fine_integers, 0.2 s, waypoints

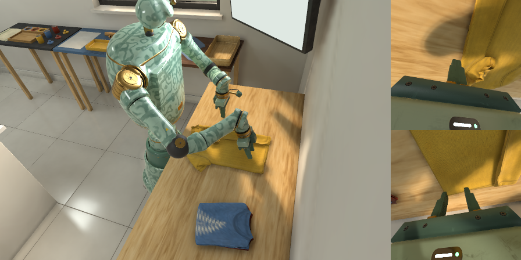R 551 -137 83, 31 -2 -95, 0 100 -2, 39. L 359 78 88, 4 -9 -100, -1 -100 8, 0. Base. Camera 637 -910 1015, -29 64 -71, 94 34 -9
55099,-13735,8267,-50,28274,-266,3936,35889,7758,8807,30557,-114,654,0,0,0,0

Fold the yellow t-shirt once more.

57906,-11822,7599,-43,27919,-256,3936,32755,6668,8066,30491,-81,-63,0,9,2,0
